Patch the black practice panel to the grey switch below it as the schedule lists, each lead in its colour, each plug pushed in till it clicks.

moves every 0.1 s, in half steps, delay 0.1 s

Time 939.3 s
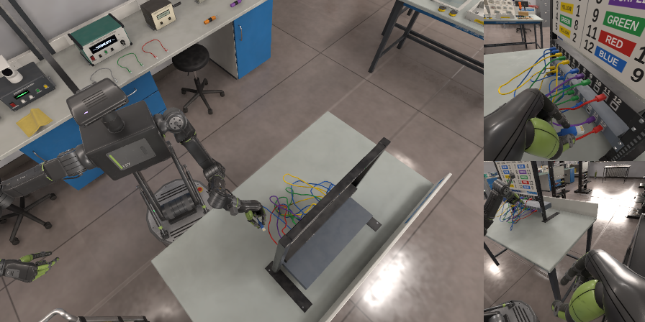C560 R305758298533577555586500448014t515526624i515568626m507543574r490541565l478539560e244737352 L507777332538577448420499441002t515465624i516442625m507455563r490457556l478458551e451789397

L542494478500484500500
L544506466
L544514460
L543518458
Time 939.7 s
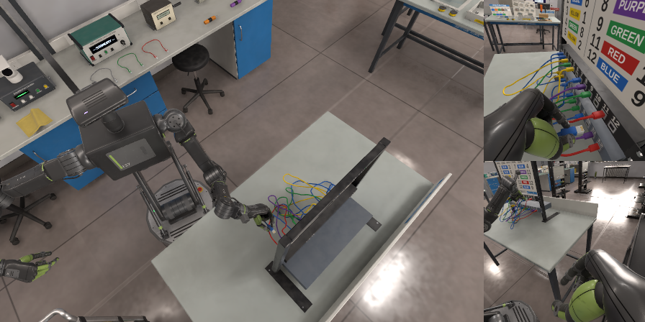C560 R304758298533577555586500448014t515526624i515568626m507543574r490541565l478539560e244737352 L516777326543577453426499433002t515465624i516442625m507455563r490457556l478458551e453783390

L538516461
L527512472
L517508482
hold
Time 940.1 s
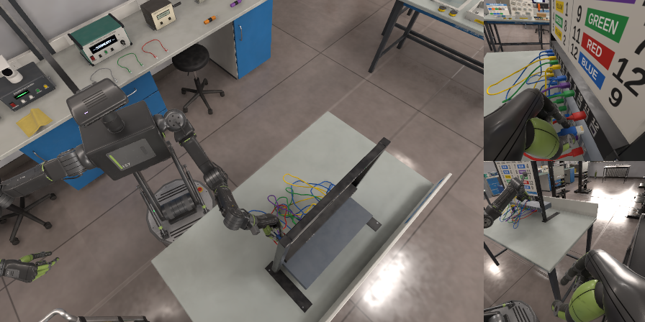C560 R305758298533577555586500448014t515526624i515568626m507543574r490541565l478539560e244737352 L523780318543577452426499433002t515465624i516442625m507455563r490457556l478458551e454779386

hold
L502498502
hold
hold
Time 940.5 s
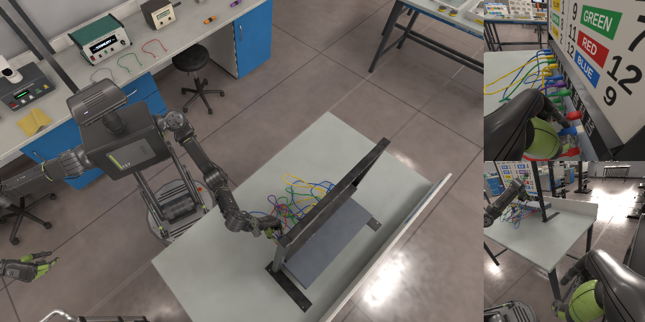C560 R304758298533577555586500448014t515526624i515568626m507543574r490541565l478539560e244737352 L523781318543577452426499433002t515465624i516442625m507455563r490457556l478458551e454778386

hold
hold
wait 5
L502500500
L503502496
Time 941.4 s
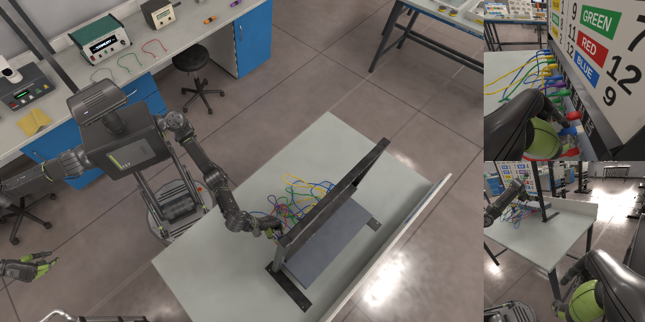C560 R304758298533577555586500448014t515526624i515568626m507543574r490541565l478539560e244737352 L523781318543577452426499433002t515465624i516442625m507455563r490457556l478458551e454778386

L505500495
L505498497
hold
L502500502
